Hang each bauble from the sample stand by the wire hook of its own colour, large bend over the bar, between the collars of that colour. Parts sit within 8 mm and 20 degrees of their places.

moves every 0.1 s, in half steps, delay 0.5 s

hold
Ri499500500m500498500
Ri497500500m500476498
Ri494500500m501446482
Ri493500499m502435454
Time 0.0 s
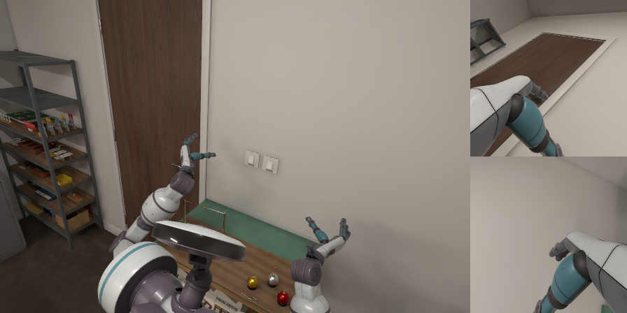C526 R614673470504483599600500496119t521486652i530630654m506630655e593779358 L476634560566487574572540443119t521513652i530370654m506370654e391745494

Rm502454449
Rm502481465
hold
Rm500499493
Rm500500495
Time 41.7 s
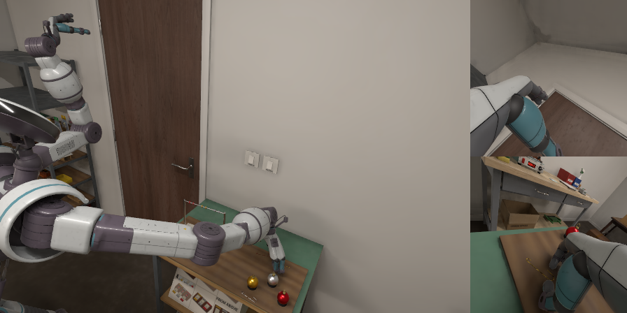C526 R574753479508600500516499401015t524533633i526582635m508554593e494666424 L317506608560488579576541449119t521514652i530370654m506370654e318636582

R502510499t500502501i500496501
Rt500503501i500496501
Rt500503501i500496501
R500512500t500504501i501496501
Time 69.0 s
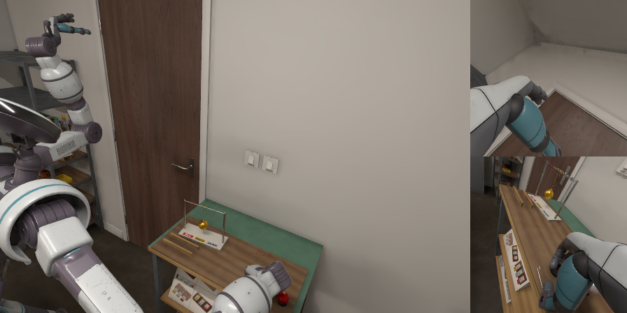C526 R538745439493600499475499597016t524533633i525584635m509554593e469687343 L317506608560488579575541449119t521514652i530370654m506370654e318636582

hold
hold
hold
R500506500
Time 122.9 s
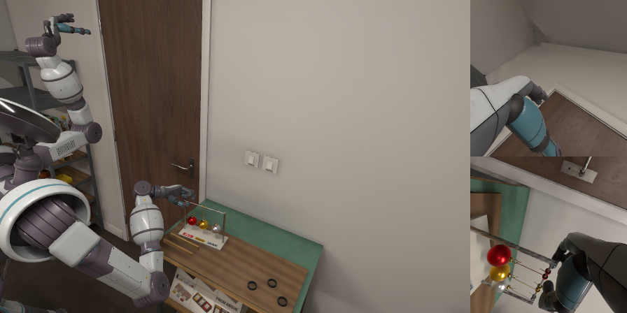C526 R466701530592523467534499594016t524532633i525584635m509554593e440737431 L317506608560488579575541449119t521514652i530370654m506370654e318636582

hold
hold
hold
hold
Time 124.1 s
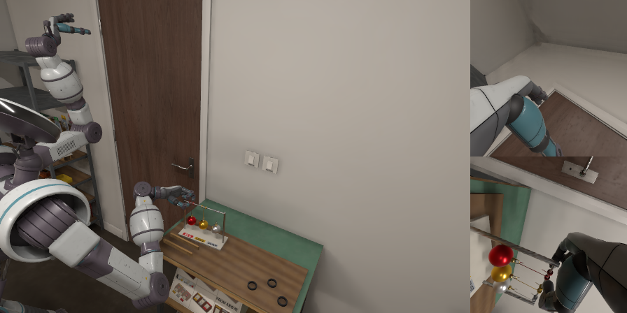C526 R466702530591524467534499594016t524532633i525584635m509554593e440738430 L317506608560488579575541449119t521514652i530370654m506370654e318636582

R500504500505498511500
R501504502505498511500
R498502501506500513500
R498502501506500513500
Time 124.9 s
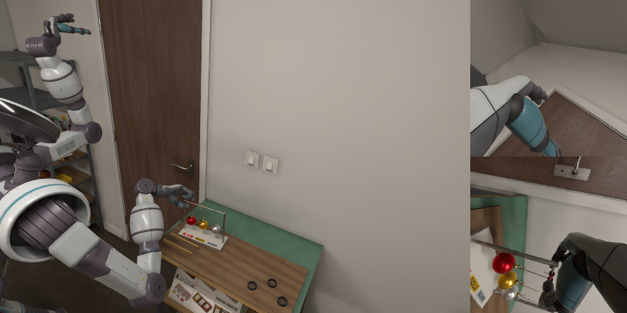C526 R466704530587540470534497594016t524532633i525584635m509554593e436740432 L317506608560488579575541449119t521514652i530370654m506370654e318636582

R501500502506498513500
R499502503506500513500
R498504501506500513500
R498504501507500510500
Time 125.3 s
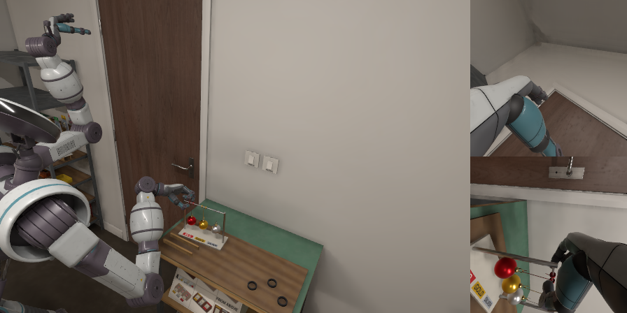C526 R466705530583549472534496594016t524532633i525584635m509554593e433741433 L317506608560488579575541449119t521514652i530370654m506370654e318636582

R501506504506500508500e498502501
R501510509504500507500
R499512510503500508500
R498512511502498506500
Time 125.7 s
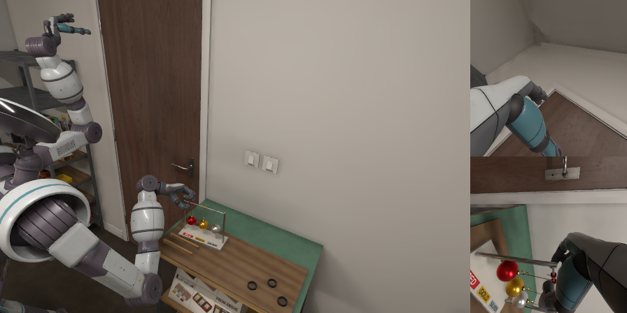C526 R465706531577558475534495594016t524532633i525584635m509554593e430742434 L317506608560488579575541449119t521514652i530370654m506370654e318636582

hold
R499504503501500502500
hold
hold
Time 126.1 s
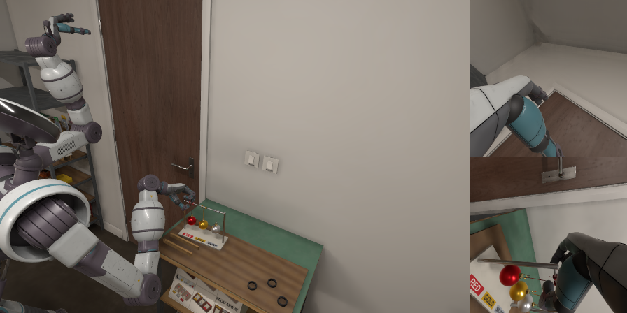C526 R465708532574564477534493594016t524532633i525584635m509554593e429743434 L317506608560488579575541449119t521514652i530370654m506370654e318636582

hold
R501502502
R502502503
R503502505
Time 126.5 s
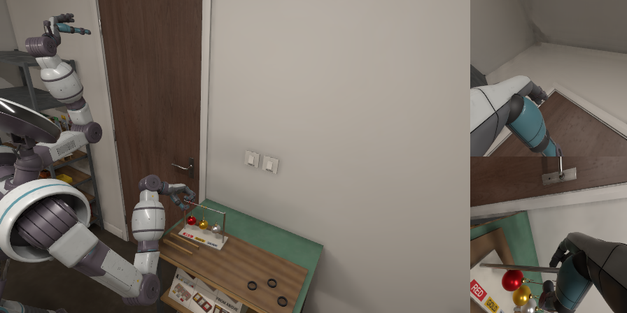C526 R465709533572565478534494594016t524532633i525584635m509554593e429743435 L317506608560488579575541449119t521514652i530370654m506370654e318636582

R503502505
hold
R501502502
hold
R503500501
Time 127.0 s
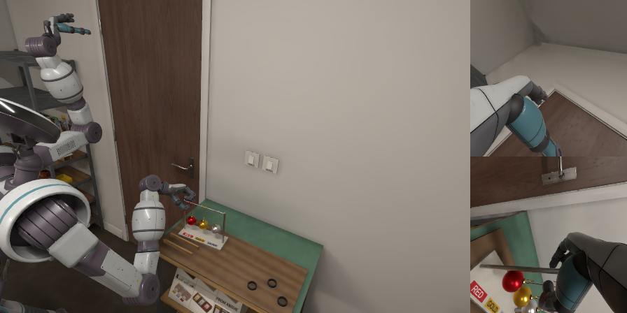C526 R465709534572566478534494594016t524532633i525584635m509554593e428743435 L317506608560488579575541449119t521514652i530370654m506370654e318636582

R503500498
R503500498
hold
hold
hold
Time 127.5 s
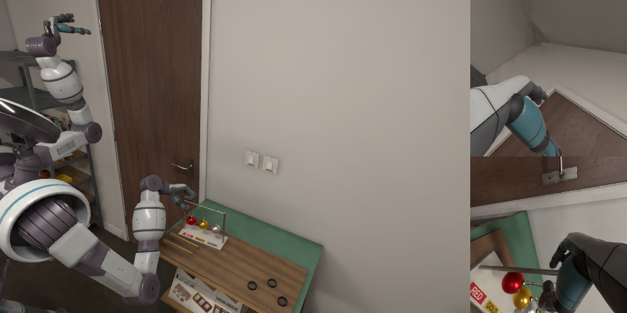C526 R466710534572566478534494594016t524532633i525584635m509554593e428743435 L317506608560488579575541449119t521514652i530370654m506370654e318636582

hold
hold
hold
hold
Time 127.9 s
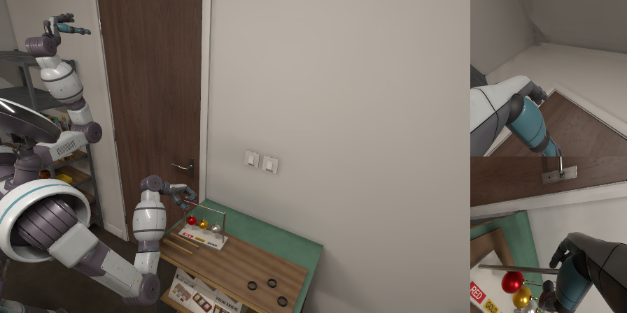C526 R466710534572566478534494594016t524532633i525584635m509554593e429743435 L317506608560488579575541449119t521514652i530370654m506370654e318636582

hold
R502500499
hold
R504500499
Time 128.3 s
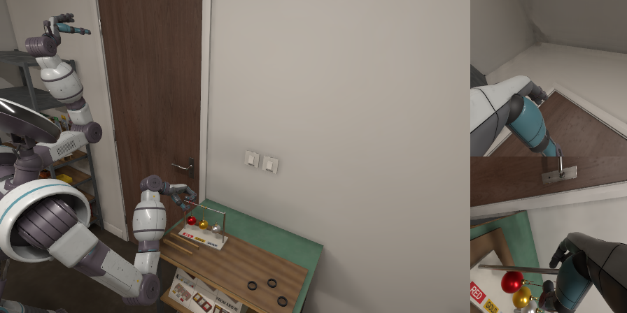C526 R466710534572566478534494594016t524532633i525584635m509554593e429743435 L317506608560488579575541449119t521514652i530370654m506370654e318636582

hold
hold
hold
hold
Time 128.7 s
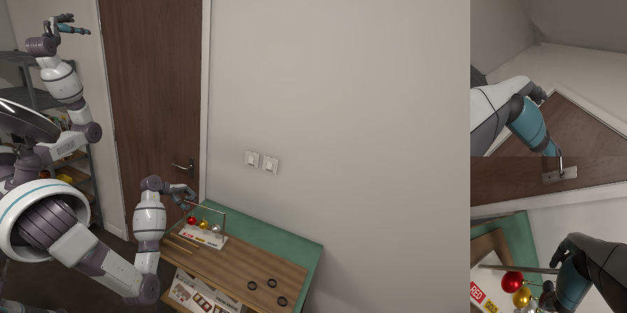C526 R466710534572566478534494594016t524532633i525584635m509554593e429743434 L317506608560488579575541449119t521514652i530370654m506370654e318636582

hold
hold
hold
hold
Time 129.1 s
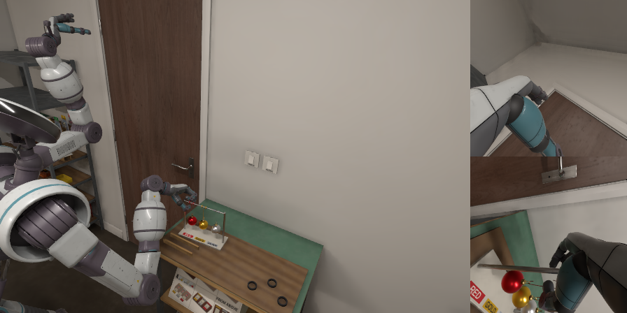C526 R467710534572566478534494594016t524532633i525584635m509554593e429743434 L317506608560488579575541449119t521514652i530370654m506370654e318636582

hold
R497500499
R494500502
R491500501
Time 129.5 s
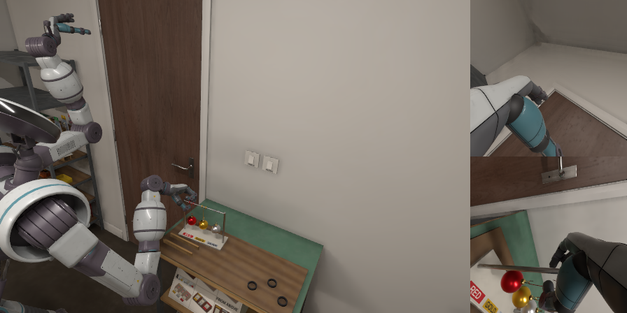C526 R467710534572566478534494594016t524532633i525584635m509554593e429743434 L317506608560488579575541449119t521514652i530370654m506370654e318636582

R493498500
R495496496
R496492493
R498490489
R500488486
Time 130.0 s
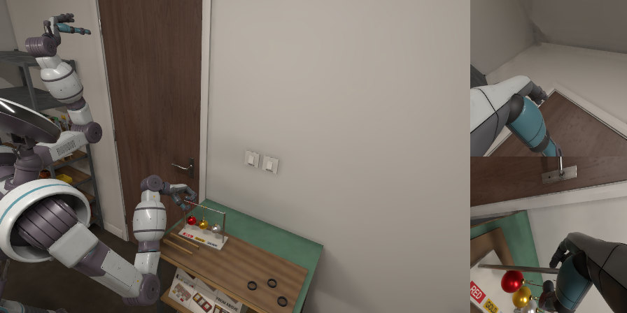C526 R466710534572566478534494594016t524532633i525584635m509554593e429743435 L317506608560488579575541449119t521514652i530370654m506370654e318636582

R501486487
R499482488
R497464495
R493448500498500497500
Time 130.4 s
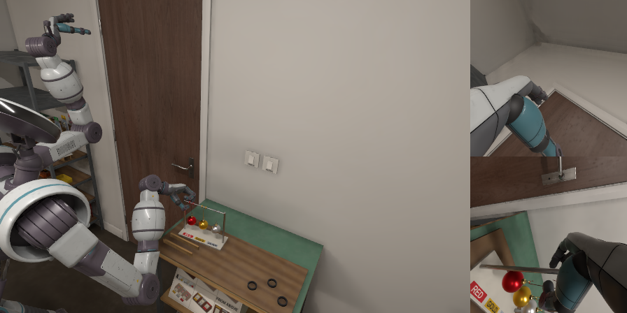C526 R465709533572566478534493594016t524532633i525584635m509554593e428743435 L317506608560488579575541449119t521514652i530370654m506370654e318636582

R481438508495500489500
R466438513489502481500
R455440518488502475500
R451446521487502473500e521464553
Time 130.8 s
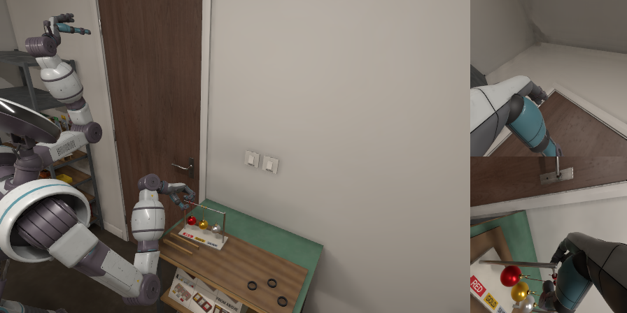C526 R465705530572566478534493594016t524532633i525584635m509554593e430742436 L317506608560488579575541449119t521514652i530370654m506370654e318636582

R457456519486502476500
R468466514489502481500
R484482508
R495494503498500497500
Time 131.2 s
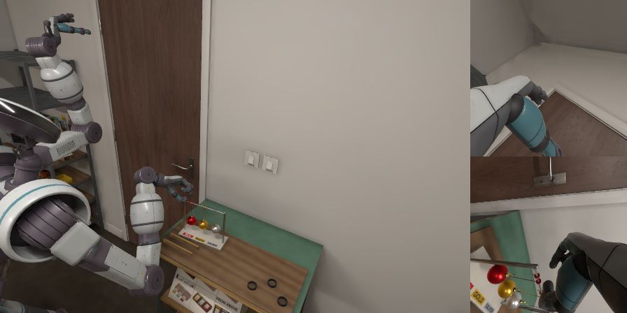C526 R460692532578557475534494594016t524532633i525584635m509554593e433737447 L317506608560488579575541449119t521514652i530370654m506370654e318636582

hold
hold
hold
hold
